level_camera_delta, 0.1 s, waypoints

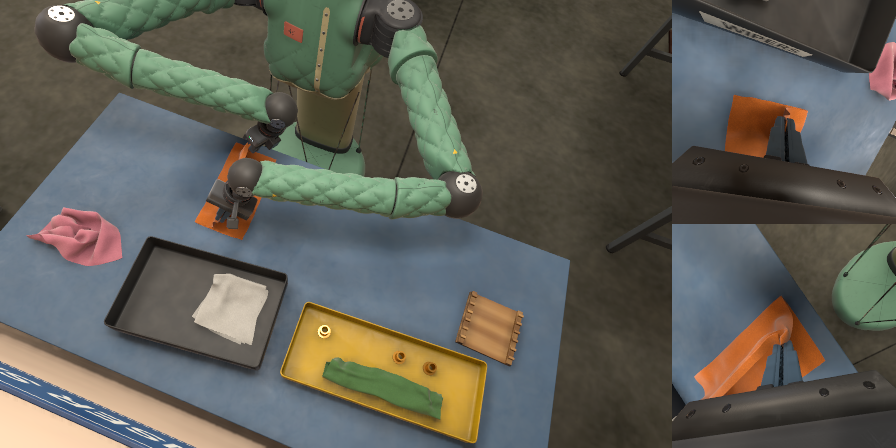R -143 1019 748, -39 92 10, 66 20 72, 2. L -211 1016 517, -41 91 -3, -89 -39 25, 2. Base. Camera 1089, 8 89 45, 100 -9 0

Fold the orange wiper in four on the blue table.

R511510497502499506498 L514511496502499506498 B500499500
